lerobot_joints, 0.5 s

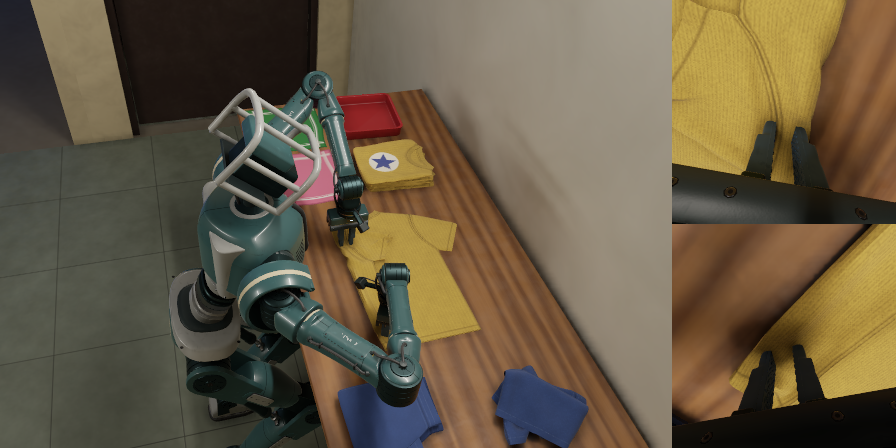R joints 93 56 -99 132 -94 84 -73, 334 -190 17, 1 0 -100, 51 86 0, 20. L joints 120 35 -127 133 -84 61 -2, 315 132 16, 1 0 -100, -100 0 -1, 18. Torso joints 254. Base. Camera -114 -1090 1384, 22 67 -71, 96 -26 5
{"right_j1.pos": 92.9, "right_j2.pos": 55.7, "right_j3.pos": -98.7, "right_j4.pos": 131.8, "right_j5.pos": -93.7, "right_j6.pos": 84.2, "right_j7.pos": -73.4, "right_grip.pos": 18, "left_j1.pos": 119.6, "left_j2.pos": 35.4, "left_j3.pos": -126.5, "left_j4.pos": 132.7, "left_j5.pos": -84.0, "left_j6.pos": 60.9, "left_j7.pos": -1.8, "left_grip.pos": 17, "t1.pos": 253.8, "forward.pos": 0.0, "left.pos": 0.0, "turn_left.pos": 0.0}

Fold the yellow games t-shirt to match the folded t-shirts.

{"right_j1.pos": 93.2, "right_j2.pos": 57.2, "right_j3.pos": -100.3, "right_j4.pos": 139.2, "right_j5.pos": -94.8, "right_j6.pos": 84.3, "right_j7.pos": -67.5, "right_grip.pos": 18, "left_j1.pos": 119.7, "left_j2.pos": 35.5, "left_j3.pos": -126.8, "left_j4.pos": 138.3, "left_j5.pos": -86.8, "left_j6.pos": 60.4, "left_j7.pos": 4.2, "left_grip.pos": 17, "t1.pos": 255.3, "forward.pos": 0.0, "left.pos": 0.0, "turn_left.pos": 0.0}
